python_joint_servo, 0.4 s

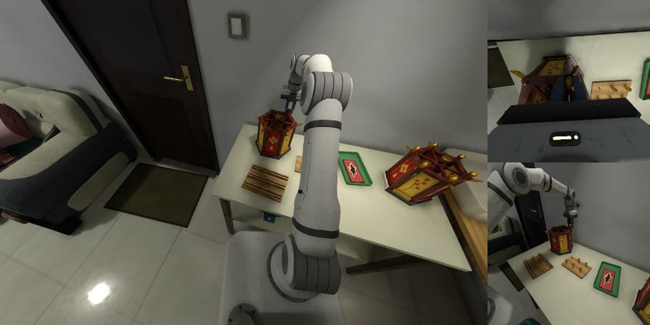R joints 4 47 60 0 73 9, 745 -45 205, 1 0 -100, -23 -97 0, 17. Torso joints 461. Base. Camera 0 153 706, 62 3 -79, 5 -100 0
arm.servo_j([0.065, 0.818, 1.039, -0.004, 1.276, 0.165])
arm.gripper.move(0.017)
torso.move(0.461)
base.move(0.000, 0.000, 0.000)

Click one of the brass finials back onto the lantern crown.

arm.servo_j([0.064, 0.818, 1.033, -0.004, 1.284, 0.166])
arm.gripper.move(0.032)
